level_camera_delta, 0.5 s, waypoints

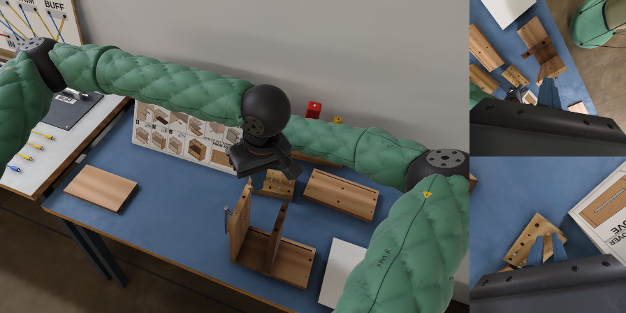R 66 867 675, 0 100 0, -61 0 79, 18. L 49 588 423, 0 100 1, -92 0 -39, 0. Base. Camera 931, 0 76 65, 100 0 0

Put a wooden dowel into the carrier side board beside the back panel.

R500520501 L500500500 B500500500
